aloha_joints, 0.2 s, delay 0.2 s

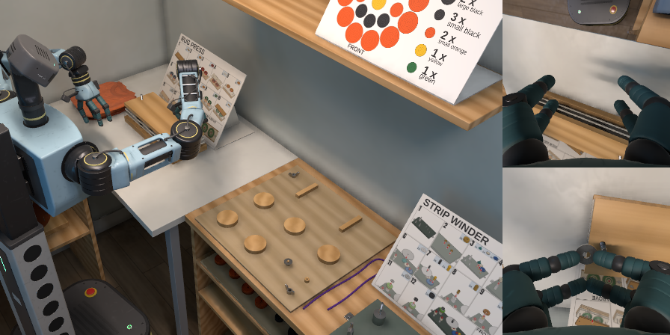R joints 87 17 -74 68 82 -104 -38, 552 -79 132, -1 -1 -100, 3 100 -1, 12, tips 19 -14 109, 19 15 109, -19 6 108, -19 -6 108. L joints 95 73 -78 136 -71 83 155, 340 164 161, 3 -31 -95, 1 95 -31, 77, tips 19 47 131, 19 -47 131, -19 -47 131, -19 48 131. Torso joints 608. Base. Camera -531 -1308 1257, 59 51 -63, 66 -75 1
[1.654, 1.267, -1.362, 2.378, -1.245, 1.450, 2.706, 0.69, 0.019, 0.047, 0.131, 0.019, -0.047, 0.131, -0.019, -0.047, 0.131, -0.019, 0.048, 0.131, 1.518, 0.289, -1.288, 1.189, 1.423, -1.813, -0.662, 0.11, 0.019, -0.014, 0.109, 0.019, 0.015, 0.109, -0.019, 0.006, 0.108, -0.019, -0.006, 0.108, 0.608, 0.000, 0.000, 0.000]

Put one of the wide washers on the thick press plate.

[1.653, 1.268, -1.362, 2.378, -1.244, 1.449, 2.705, 0.70, 0.019, 0.047, 0.131, 0.019, -0.047, 0.131, -0.019, -0.047, 0.131, -0.019, 0.047, 0.131, 1.514, 0.196, -1.299, 1.091, 1.396, -1.780, -0.671, 0.00, 0.019, -0.011, 0.108, 0.019, 0.010, 0.107, -0.019, 0.004, 0.107, -0.019, -0.004, 0.107, 0.608, 0.000, 0.000, 0.000]
